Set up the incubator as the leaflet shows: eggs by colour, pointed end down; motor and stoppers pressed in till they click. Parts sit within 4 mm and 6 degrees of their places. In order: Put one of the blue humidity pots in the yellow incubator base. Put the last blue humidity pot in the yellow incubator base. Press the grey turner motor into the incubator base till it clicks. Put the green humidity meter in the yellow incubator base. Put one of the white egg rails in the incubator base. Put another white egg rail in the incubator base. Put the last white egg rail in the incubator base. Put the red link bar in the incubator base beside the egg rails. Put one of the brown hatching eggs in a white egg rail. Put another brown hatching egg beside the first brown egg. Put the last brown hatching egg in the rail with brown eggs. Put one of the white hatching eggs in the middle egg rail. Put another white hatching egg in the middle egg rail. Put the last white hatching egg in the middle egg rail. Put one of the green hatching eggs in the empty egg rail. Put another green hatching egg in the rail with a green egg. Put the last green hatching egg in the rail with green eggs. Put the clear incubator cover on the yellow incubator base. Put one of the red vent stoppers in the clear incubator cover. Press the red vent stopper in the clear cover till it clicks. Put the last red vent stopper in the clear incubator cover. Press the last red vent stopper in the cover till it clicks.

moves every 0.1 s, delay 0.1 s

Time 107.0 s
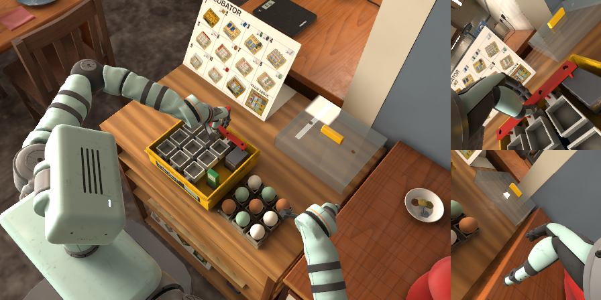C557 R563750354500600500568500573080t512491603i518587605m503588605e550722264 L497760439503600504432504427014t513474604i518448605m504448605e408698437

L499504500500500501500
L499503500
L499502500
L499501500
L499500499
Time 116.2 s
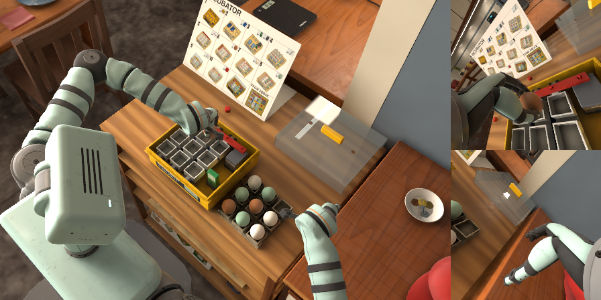C557 R563750354500600500568500573080t512491603i518587605m503588605e550722264 L487754434501600500473500404035t513486605i518438606m503438606e412688436

L471501526500483501500
L475503522500485500500
L482504516500489500500
L489505509500493500500
L494503504t499489498
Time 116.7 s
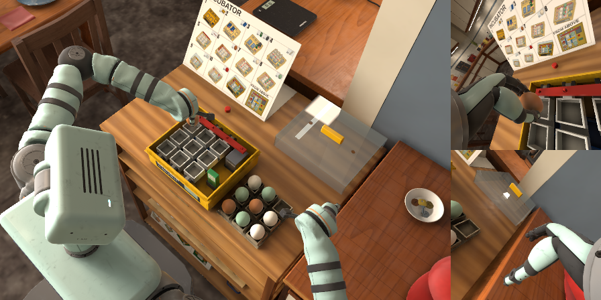C557 R563750354500600500568500573080t512491603i518587605m503588605e550722264 L474756447501600499501499400035t513486605i518438606m503438606e404687437

L498499500501499501500
L499498499
hold
hold
L500503499502500500500
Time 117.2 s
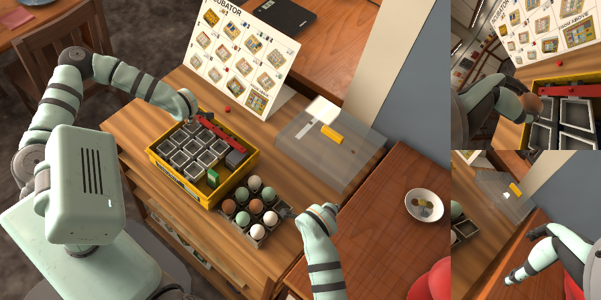C557 R563750354500600500568500573080t512491603i518587605m503588605e550722264 L472757449500600500505500400036t511486604i518438606m503438606e403687437

L501507499504500500500
L500510500
L499511500
L499510499t501488498
L499509499
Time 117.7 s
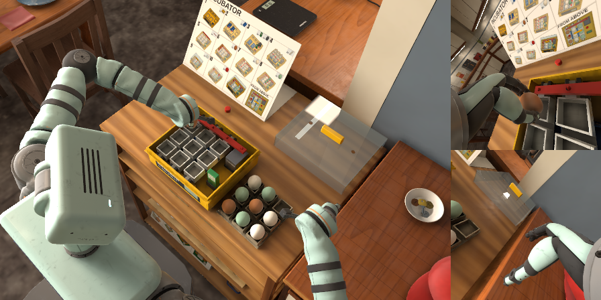C557 R563750354500600500568500573080t512491603i518587605m503588605e550722264 L473761449500600503505503400036t511486604i518439606m503438606e405690437

L499507499
L499505499
hold
hold
hold
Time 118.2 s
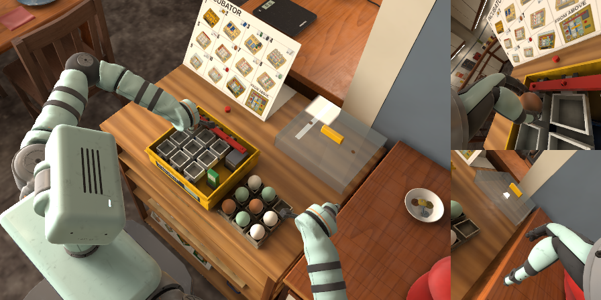C557 R563750354500600500568500573080t512491603i518587605m503588605e550722264 L473766449500600503505503400035t511486604i518438606m503438606e406693437

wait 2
Lt501494499i500503499m500503499
Lt500499500i500501500m500501500
Lt500501500i500499500m500499500
Lt500501500i500498500m500498500
Lt500502500i500498500m500497500
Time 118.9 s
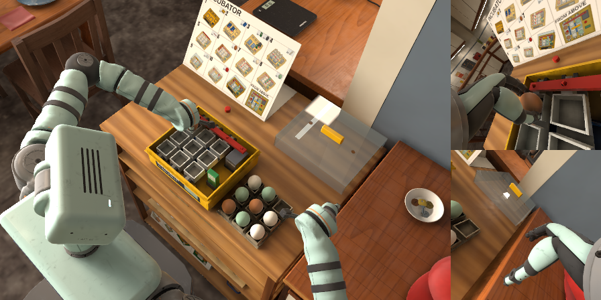C557 R563750354500600500568500573080t512491603i518587605m503588605e550722264 L473765449500600503505503400038t512488604i518437606m503437606e406693437

Lt500502500i500497500m500497500
Lt500507500i500492500m500492500
Lt501504500
Lm500495499
hold
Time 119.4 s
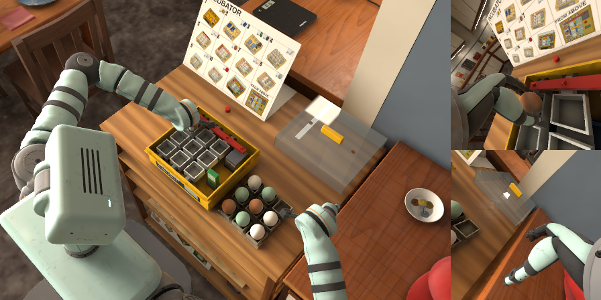C557 R563750354500600500568500573080t512491603i518587605m503588605e550722264 L473765449500600503505503400050t512493604i518430606m503430606e406693437

L499494500
L499486500
L502479495500505500500
L508475486500512500500
L516478476499519500500
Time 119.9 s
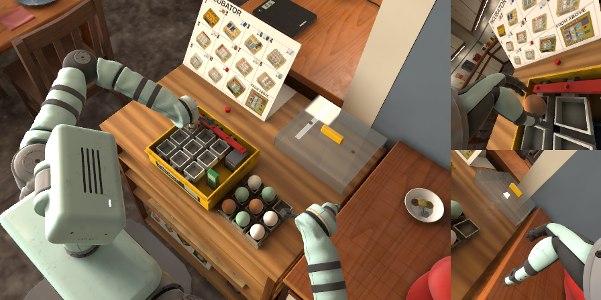C557 R563750354500600500568500573080t512491603i518587605m503588605e550722264 L474759447500600504499504400052t512493604i518428606m503428605e405689437

L524487467499524500500e510495498
L528495462499527500500
L529498460499528500500
L529499459499528500500t500501500i500499500m500499500
L529499459499527500500
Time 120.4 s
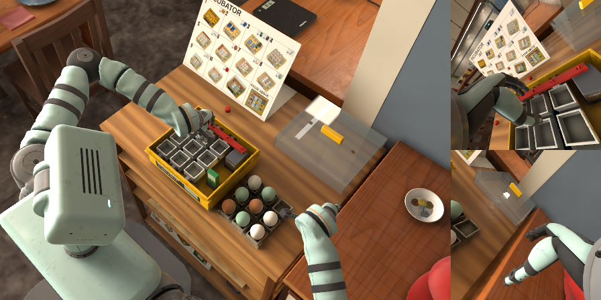C557 R563750354500600500568500573080t512491603i518587605m503588605e550722264 L487754430501600502457502410052t512493604i518428606m503428605e410688436

L529499459499527500500
L529499460499527500500
L530499460499528500500
L529499460499528499500
L529499460499527499500t500501500i500499500m500499500e524506490
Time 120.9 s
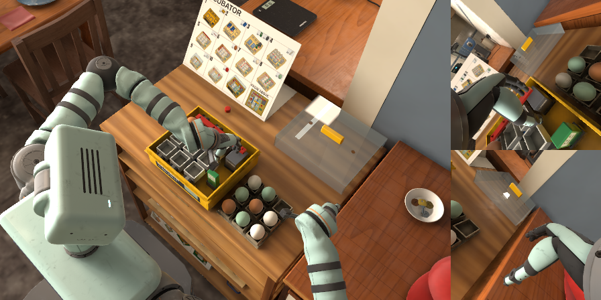C557 R563750354500600500568500573080t512491603i518587605m503588605e550722264 L503754408500600501418500443054t512494604i518428606m503427605e422693433

L529499459499527500500
L528501460499527500500
L526506463499526500500
L521512471499519499500
L514519480500509499500
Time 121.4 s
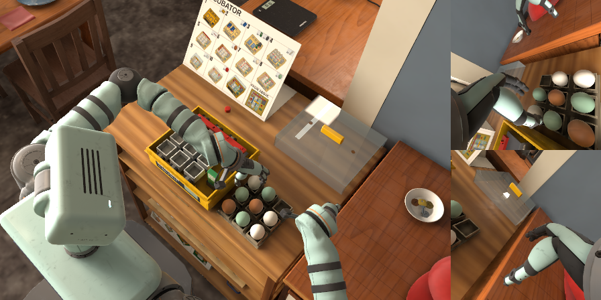C557 R563750354500600500568500573080t512491603i518587605m503588605e550722264 L520757384499600500400499494055t512495604i518427606m503427605e438698424

L507521489
L502517495
L499510498
hold
L499500500
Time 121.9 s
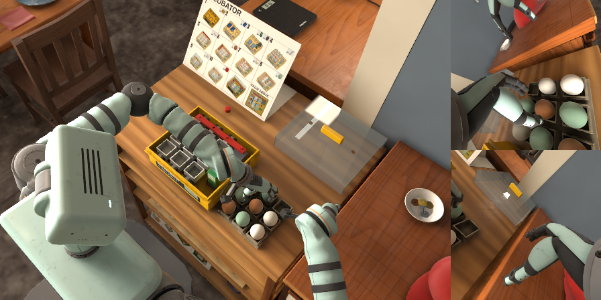C557 R563750354500600500568500573080t512491603i518587605m503588605e550722264 L524765380500600501400500499055t512495604i518427606m503427605e441704422

hold
hold
hold
L497506501
L497515501499500499500
L497520500
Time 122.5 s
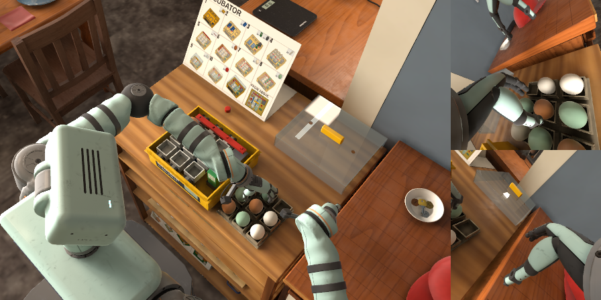C557 R563750354500600500568500573080t512491603i518587605m503588605e550722264 L523767380500600500400500499055t512495604i518427606m503427605e441705422

L498522500
L498518500
L498511499
L499505499
hold
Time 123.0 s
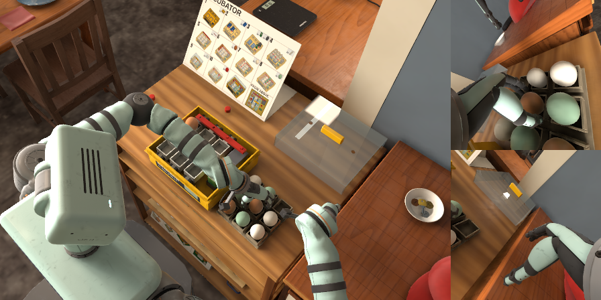C557 R563750354500600500568500573080t512491603i518587605m503588605e550722264 L523777380500600500400500499055t512495604i518427606m503427605e440713420

hold
L498498500t500497500i500502500m500503500
Lt500491500i500508500m500508500
Lt500488500i500511500m500512500
Lt500489500i500511500m500511500
Lt500496500i499502500m500501500
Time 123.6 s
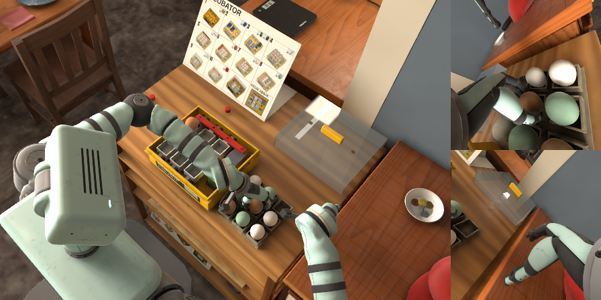C557 R563750354500600500568500573080t512491603i518587605m503588605e550722264 L523778380501600500400500499042t512488605i518433606m503434605e440714420

Lt501493499i499503499m500500499
L499497500t501489498i499504499m500501499
L499490500t501490498
L498480501t500490498i500508499m501505499
L497468502
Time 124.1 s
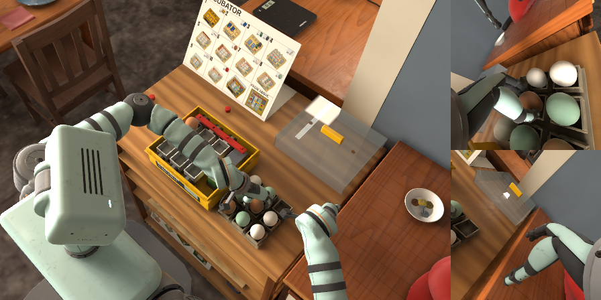C557 R563750354500600500568500573080t512491603i518587605m503588605e550722264 L523776380501600500400500499036t513484604i518435605m503435605e440713420

L494458503e497469508
L486456510
L478460519
L471469527
L465479531
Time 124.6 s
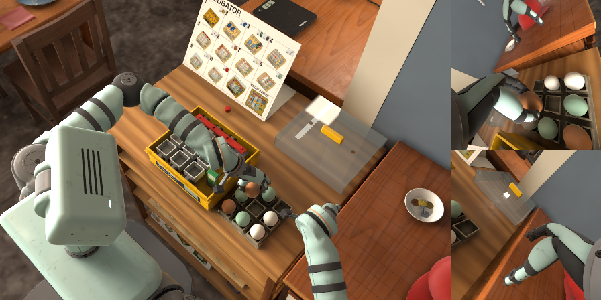C557 R563750354500600500568500573080t512491603i518587605m503588605e550722264 L518756385501600500400501499036t513484604i518436605m504436605e434698427

L462488534500499501500
L462494535
L462497535
L461498535
L460499535499499501500
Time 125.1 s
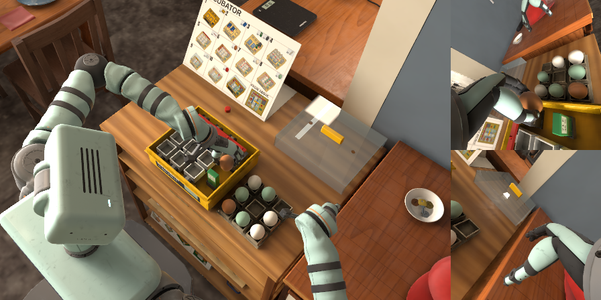C557 R563750354500600500568500573080t512491603i518587605m503588605e550722264 L499750403501600500400501498036t513484604i518436605m504436605e410692436

L461499535
L461500535
L461501535
L462501534500499500500
L464503533
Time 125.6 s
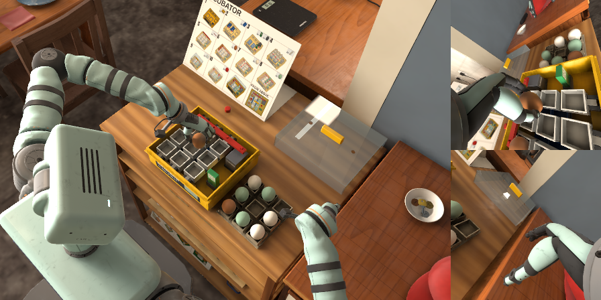C557 R563750354500600500568500573080t512491603i518587605m503588605e550722264 L478751423501600499400501497036t513484604i518436605m504436605e384689437

L469506528
L475509522
L484510513
L493509505e499500500
L498505502501499501500
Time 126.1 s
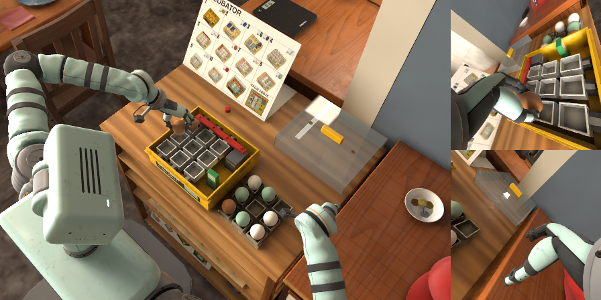C557 R562750354500600500568500573080t512491603i518587605m503588605e550722264 L463755437501600499400501496036t513484604i518437605m504436605e370688434

hold
hold
hold
hold
hold
hold
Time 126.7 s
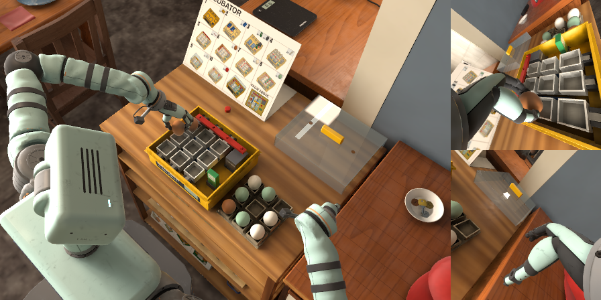C557 R563750354500600500568500573080t512491603i518587605m503588605e550722264 L463757438500600500400500496036t513484604i518437605m504436605e371688434

hold
L500498498
hold
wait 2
L499504499500500497500
L498509498500500494500
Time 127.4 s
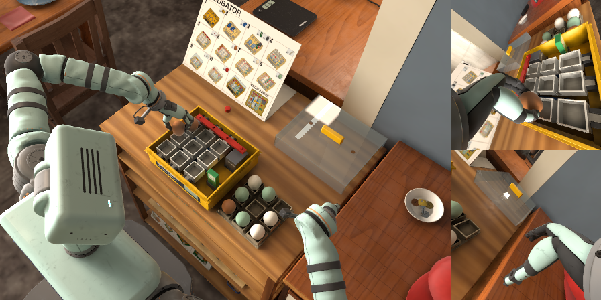C557 R563750354500600500568500573080t512491603i518587605m503588605e550722264 L463758437502600500400502496036t513484604i518437605m504436605e370688434

L498510498500500495500
L499510499
L499510499
L500509499
L500507499
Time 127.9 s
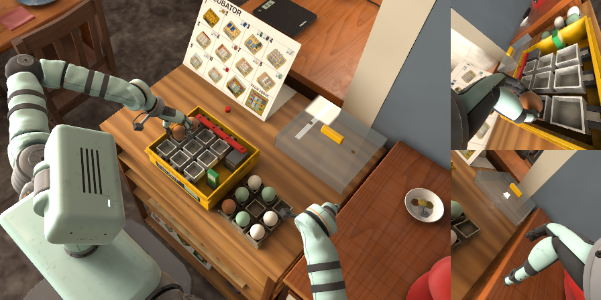C557 R563750354500600500568500573080t512491603i518587605m503588605e550722264 L463763437506600500400506496036t513484604i518437605m504436605e370691434

L499504499
L499501499
hold
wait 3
Lt500495500i500503500m500502500
Lt500501500i500501500m500501500
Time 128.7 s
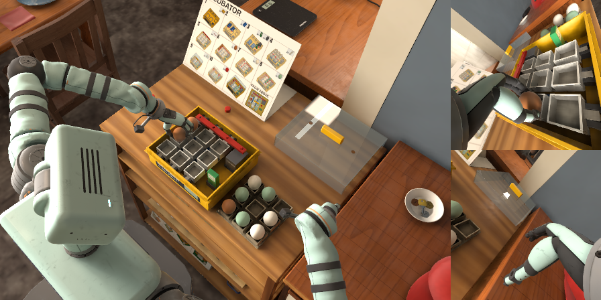C557 R563750354500600500568500573080t512491603i518587605m503588605e550722264 L463766437506600500400506496036t513485604i518436605m504436605e370693434

Li500499500m500499500
L499499499t500501500i500498500m500498500
Lt500501500i500497500m500497500
Lt500502500i500497500m500497500
Lt500506500i500494500m500495500
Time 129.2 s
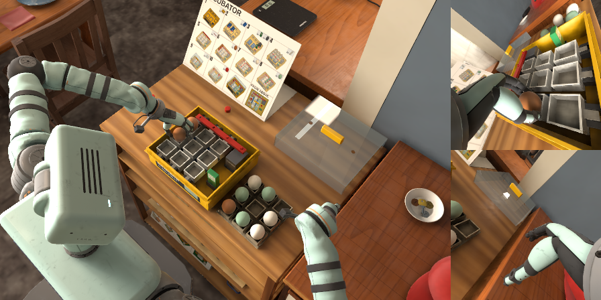C557 R563750354500600500568500573080t512491603i518587605m503588605e550722264 L463766437506600500400506496041t512487604i518433606m504433605e370693434

hold
Lm500497500
hold
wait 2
L500494499
L500485499
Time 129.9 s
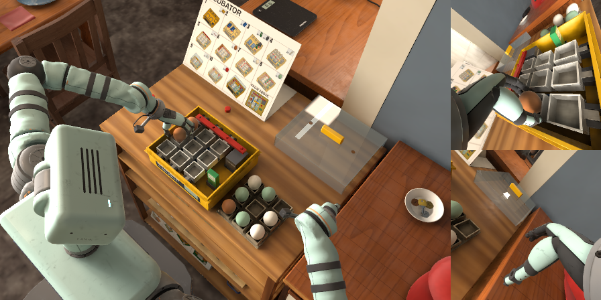C557 R563750354500600500568500573080t512491603i518587605m503588605e550722264 L463765437506600500400506496051t512492604i518428606m504429605e370693434

L503477494500507500500t500501500m500499500
L509474485500518501500
L516479476500526501500
L523488468500531501500
L526495464500533501500
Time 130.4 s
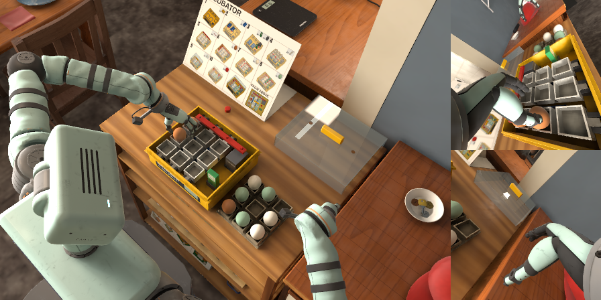C557 R562750354500600500568500573080t512491603i518587605m503588605e550722264 L467756431505600499402505519052t512493604i518428606m504428605e373690435

L526498462500533501500
L526499462501533501500t500501500i499499500m500499500
L526498462501533501500
L525498462500533500500i500499500
L525499463500533500500e555509494
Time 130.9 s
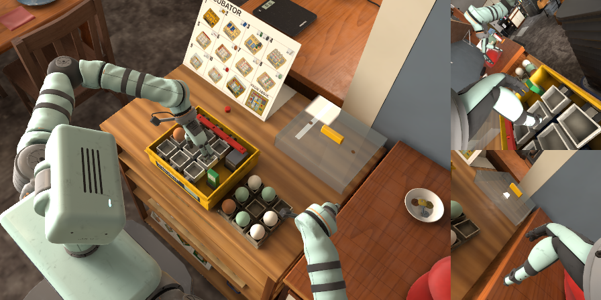C557 R563750354500600500568500573080t512491603i518587605m503588605e550722264 L483755409501600498438502578054t512494604i517428606m504427605e401700438

L525499463501533500500i500499500
L525498463502532500500
L525500463502532500500t500501500m500499500
L524504463501532500500
L520510468501526500500
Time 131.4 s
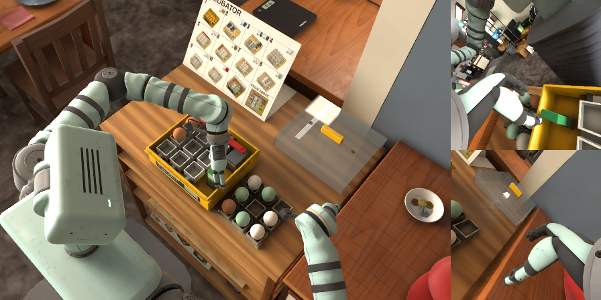C557 R563750354500600500568500573080t512491603i518587605m503588605e550722264 L497755388500600499497501600055t512494604i518427606m504427605e432703428

L515518477501514500500
L508520486501506499500
L502517494
L499511499
hold
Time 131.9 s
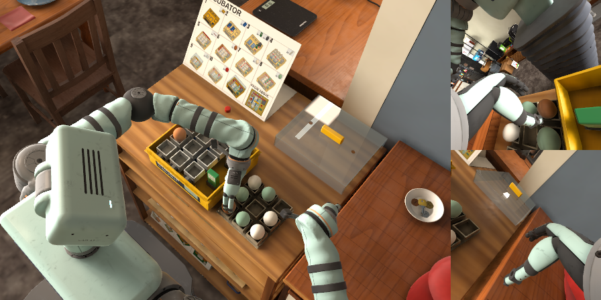C557 R563750354500600500568500573080t512491603i518587605m503588605e550722264 L503765379499600500517500598055t512495604i518427606m504426605e441710420

hold
hold
hold
L498499500
hold
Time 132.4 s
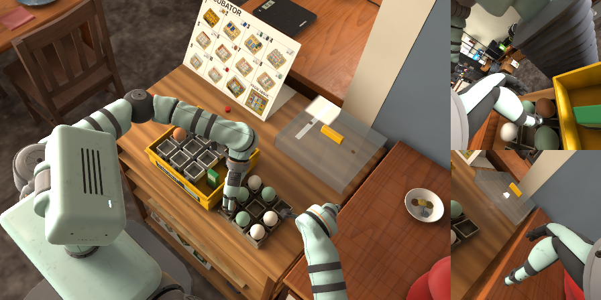C557 R563750354500600500568500573080t512491603i518587605m503588605e550722264 L503765379500600500517500599055t512495604i518427606m504426605e441710420

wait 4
L498498500
hold
hold
hold
L497507501499500500500
L496516502
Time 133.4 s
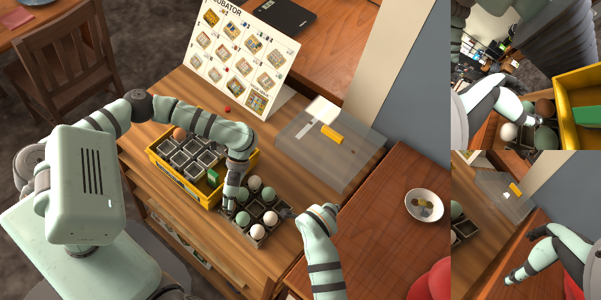C557 R563750354500600500568500573080t512491603i518587605m503588605e550722264 L503767380500600500517500599055t512495604i518427606m504426605e441711421

L496520501e499511498
L497521501e500511497
L498518500e500511496
L498511499500500499500t500497500i500502500m500503500
L498505500t500492500i500507500m500508500
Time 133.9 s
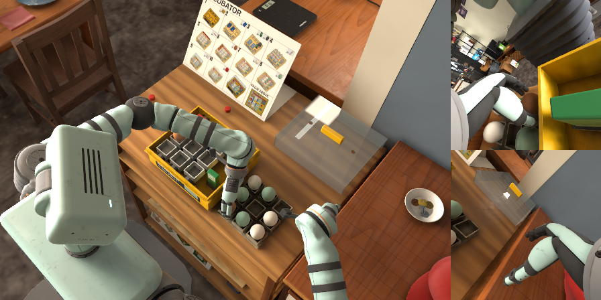C557 R563750354500600500568500573080t512491603i518587605m503588605e550722264 L502777380500600499517501599055t512495604i518427606m504427605e440716419

Lt500488500i500511500m500512500
Lt500489500i500511500m500511500
Lt501497500i500501500m500501500
Lt501494499i500502499m500500499
Lt501489498i500504499m500501499
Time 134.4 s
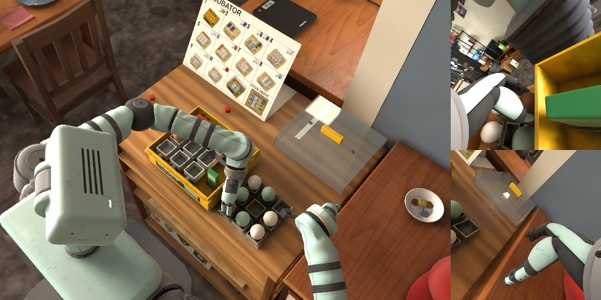C557 R563750354500600500568500573080t512491603i518587605m503588605e550722264 L502778380500600499517501599039t513486605i518435606m504435605e440717419

Lt500490498i500506499m500503499
L499497500t500490498i500508499m500506499
L499490500t500492499i500507499
L498480500500498500500t500494499i500505499m500505499
L498467499500488500500
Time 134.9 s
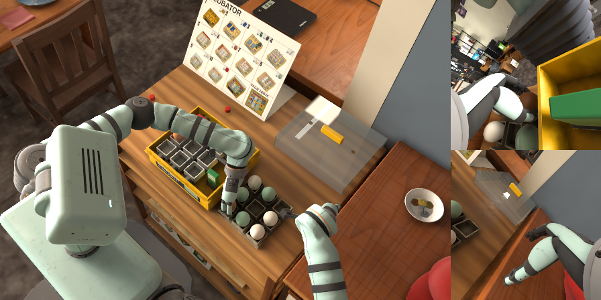C557 R563750354500600500568500573080t512491603i518587605m503588605e550722264 L502775380500600499516500599036t513485604i518437605m503436605e440716420

L498457501500477500500m500503500
L492453506499471500500t500491499e473469523
L485455512499469500500t500490499i499505500m500504500
L475468522499468500500t500489498
L466482530499468501500i499506499m501505499
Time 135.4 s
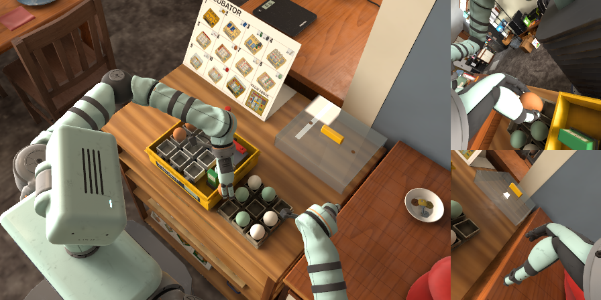C557 R563750354500600500568500573080t512491603i518587605m503588605e550722264 L498753384501600500469500595036t513485604i518436605m503436605e428701430

L462492534499468501500
L462497535500468500500
L462499534500468500500e443481503
L462499534500469501500
L462498534500469501500
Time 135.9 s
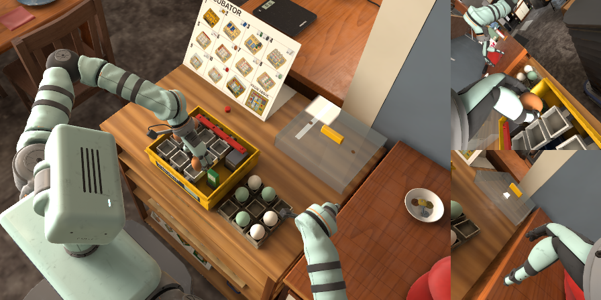C557 R563750354500600500568500573080t512491603i518587605m503588605e550722264 L478750403501600500419501559036t513485604i518437605m504436605e395691438

L462499534499469501500
L463499534500469501500
L464501532500470501500
L469506527500477500500
L476510521500485500500
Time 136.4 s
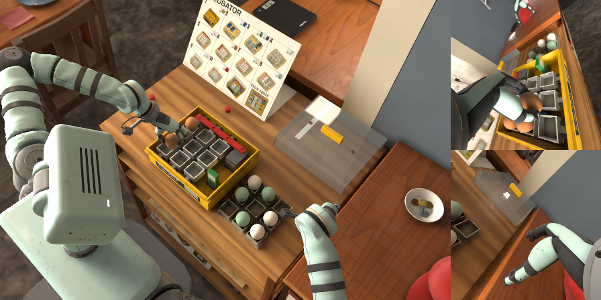C557 R562750354500600500568500573080t512491603i518587605m503588605e550722264 L458751422500600499400500505036t513485604i518437605m504436605e367683432

L486511512t499493499i500503500m500504499
L494510505
L498506501
Lt500493499
hold
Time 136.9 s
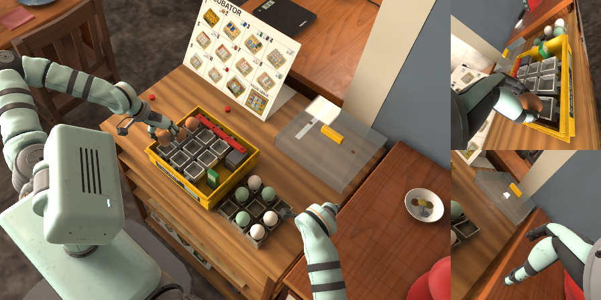C557 R563750354500600500568500573080t512491603i518587605m503588605e550722264 L453757427500600499400500496036t512485604i518436605m504436605e362684430

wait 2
L500499499
hold
L500499499500499500500
L499498499
hold
